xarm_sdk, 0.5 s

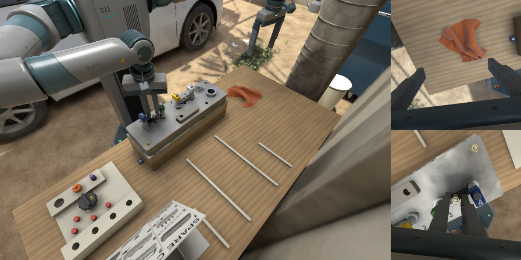R 486 -143 977, 0 0 -100, -62 -79 0, 21. L 544 448 1040, 0 0 -100, -18 -98 0, 128. Base. Camera 918 -356 1482, -43 43 -79, 70 72 1
right.set_servo_cartesian([486.0, -143.1, 977.3, 179.8, 0.1, -38.2])
right.set_gripper_position(140)
left.set_servo_cartesian([544.2, 447.7, 1039.6, -180.0, 0.0, -10.5])
left.set_gripper_position(847)
base.move(0.0, 0.0, 0.0)

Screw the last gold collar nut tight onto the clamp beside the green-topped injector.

right.set_servo_cartesian([485.7, -142.3, 976.6, 179.8, 0.3, 32.0])
left.set_servo_cartesian([544.2, 447.9, 1039.4, -180.0, 0.0, -10.5])
base.move(-0.1, 0.1, 0.0)
